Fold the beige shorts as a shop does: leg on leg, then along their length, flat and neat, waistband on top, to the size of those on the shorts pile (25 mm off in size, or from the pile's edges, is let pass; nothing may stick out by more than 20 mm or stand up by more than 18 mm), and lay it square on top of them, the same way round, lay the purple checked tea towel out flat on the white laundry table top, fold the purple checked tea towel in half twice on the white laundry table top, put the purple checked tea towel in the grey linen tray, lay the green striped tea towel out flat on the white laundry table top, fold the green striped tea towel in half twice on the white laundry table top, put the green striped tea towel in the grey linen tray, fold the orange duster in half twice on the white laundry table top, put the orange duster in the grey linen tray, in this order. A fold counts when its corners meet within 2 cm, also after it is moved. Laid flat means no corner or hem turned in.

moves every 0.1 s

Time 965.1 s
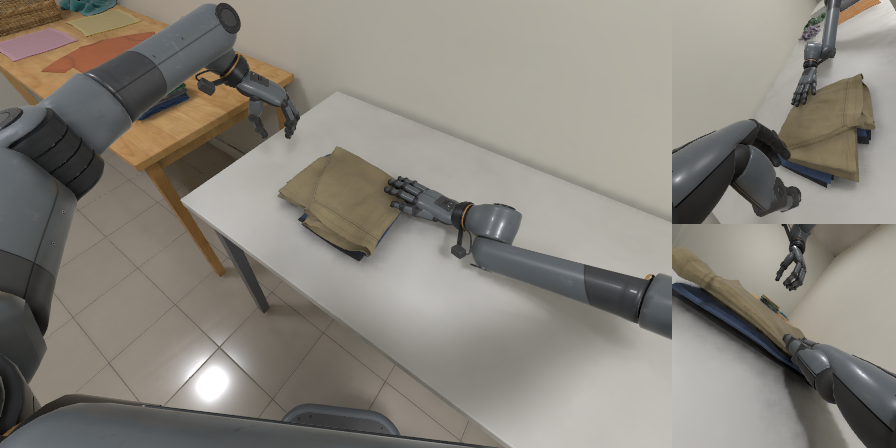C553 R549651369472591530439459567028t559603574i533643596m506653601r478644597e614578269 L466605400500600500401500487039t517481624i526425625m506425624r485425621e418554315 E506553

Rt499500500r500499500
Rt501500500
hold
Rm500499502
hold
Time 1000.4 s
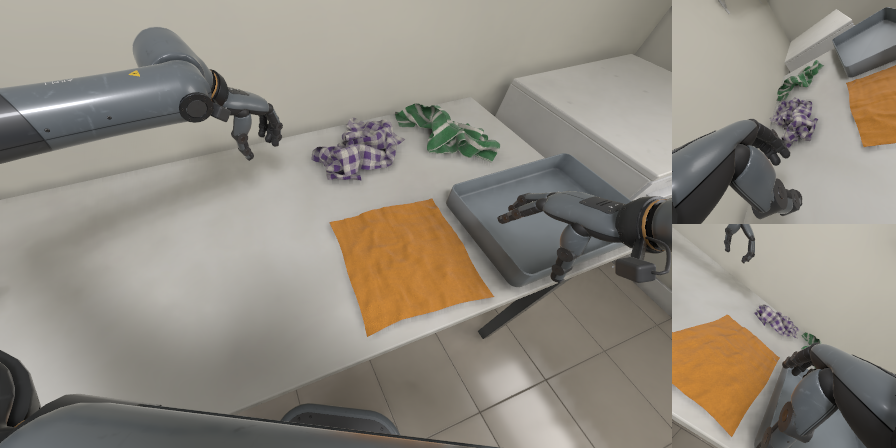C553 R582602317497600506468493595096t517487622i529606623m506607625r482607621e624535210 L463597375501600500436500423045t517484624i526423625m506422624r485422621e388542291 E506553

B500500539
R501500499 L501500500 B500500530
B500500521
B500500512
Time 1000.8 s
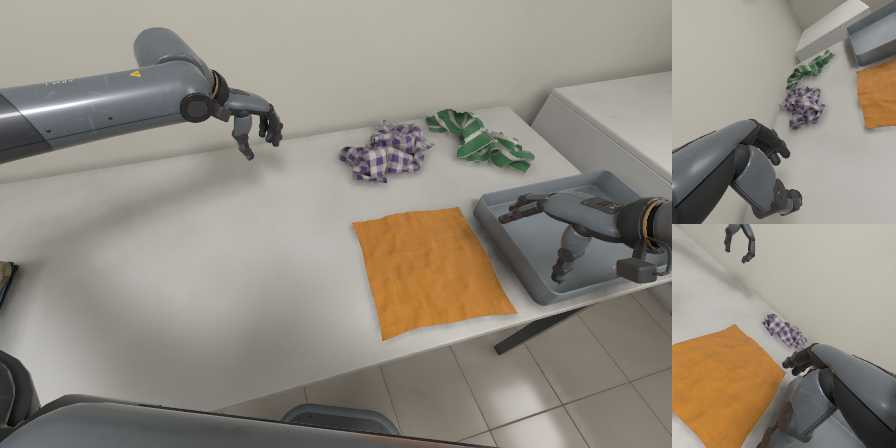C553 R582602317497600506468493595096t517487622i529606623m506607625r482607621e624535212 L463597375501600500436500423045t517484624i526423625m506422624r485422621e387542290 E506553

R501500499 L502499500
hold
hold
hold
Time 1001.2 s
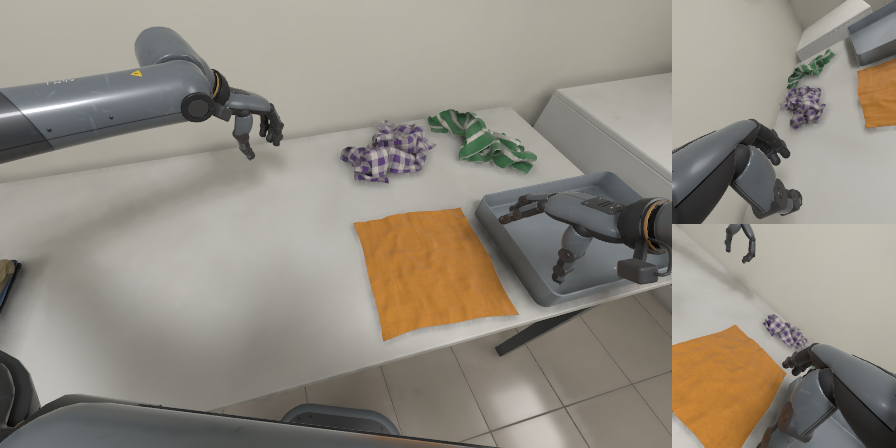C553 R582602317497600506468493595096t517487622i529606623m506607625r482607621e624536212 L463596375501600500436500423045t517484624i526423625m506422624r485422621e387542289 E506553

hold
hold
E490496
E470489
E454484
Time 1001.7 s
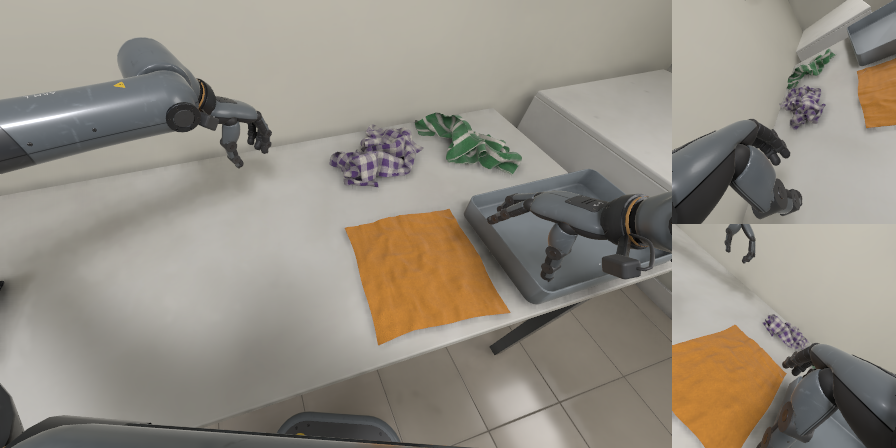C551 R576602322496600506462493592096t517487622i529606623m506607625r482607621e625536220 L454597372501600500442500419045t517484624i526423625m506422624r485422621e383542281 E502551

E455484
hold
hold
hold
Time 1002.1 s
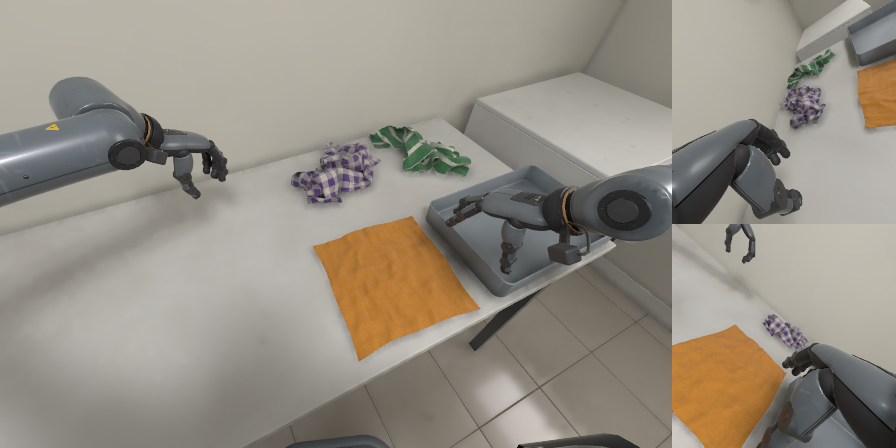C549 R565603330496600506451493587096t517487622i529606623m506607625r482607621e626537236 L436598364501600500453500412045t517484624i526423625m506422624r485422621e378543265 E495549

hold
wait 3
B500500503
B500500512
B500500527
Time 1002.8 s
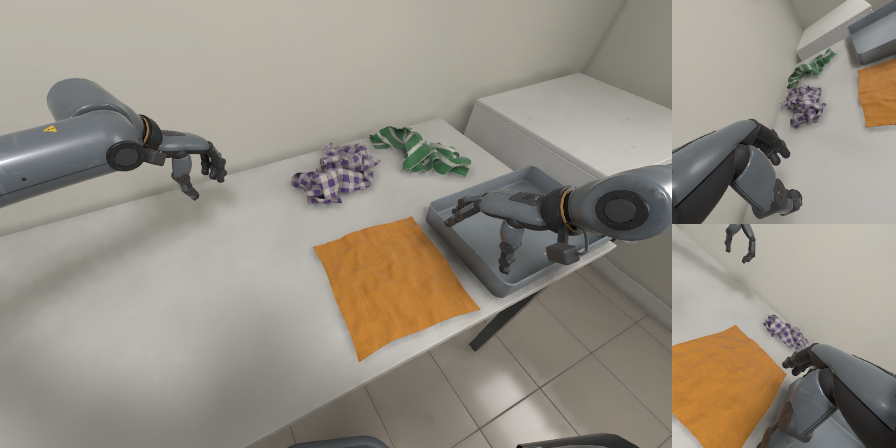C549 R564603330496600506450493586096t517487622i529606623m506607625r482607621e626537236 L436598364500600500453500412045t517484624i526423625m506422624r485422621e378543265 E494549

B500500542
R498500500 L497500499 B500500554
B500500563
R498499500 B500500569
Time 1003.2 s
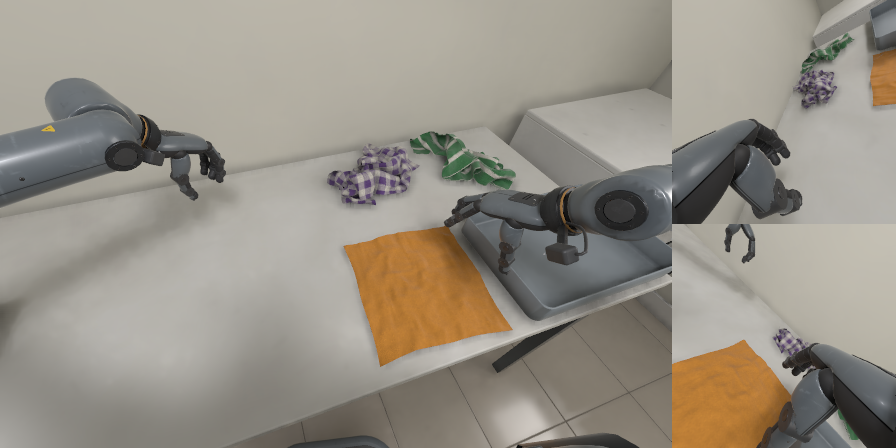C549 R564603330496600506450493586096t517487622i529606623m506607625r482607621e626537236 L435598364500600500453500412045t517484624i526423625m506422624r485422621e378543264 E494549

B500500573
R500500500 B500500573
B500500571
L499500500 B500500565
